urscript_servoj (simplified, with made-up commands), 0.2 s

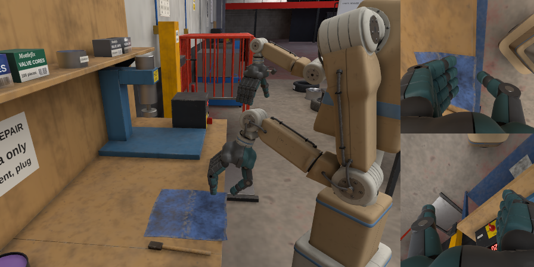R joints 55 15 59 17 -112 -82, 662 -243 227, 0 0 -100, 0 100 0, 156, tips 0 -96 181, 43 93 184, 14 93 184, -14 93 184, -43 93 184. L joints -18 -5 129 -15 -95 33, 320 312 60, 24 22 -95, -68 -66 -33, 47, tips 0 38 180, 43 -35 184, 14 -35 184, -14 -35 184, -43 -35 184. Torso joints 703. Camera -265 893 596, 72 -58 -38, -63 -78 -1
right: servoj([0.9584, 0.2626, 1.0284, 0.2992, -1.9582, -1.4226])
right: rq_move(0)
right: set_thumb([0.000, -0.096, 0.181])
right: set_index([0.043, 0.093, 0.184])
right: set_middle([0.014, 0.093, 0.184])
right: set_ring([-0.014, 0.093, 0.184])
right: set_little([-0.043, 0.093, 0.184])
left: servoj([-0.3213, -0.0851, 2.2583, -0.2568, -1.6660, 0.5826])
left: rq_move(178)
left: set_thumb([0.000, 0.038, 0.180])
left: set_index([0.043, -0.035, 0.184])
left: set_middle([0.014, -0.035, 0.184])
left: set_ring([-0.014, -0.035, 0.184])
left: set_little([-0.043, -0.035, 0.184])
set_torso([0.703])

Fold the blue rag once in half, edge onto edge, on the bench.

left: servoj([-0.3274, -0.0791, 2.2207, -0.2497, -1.6248, 0.5954])
left: set_index([0.043, -0.034, 0.183])
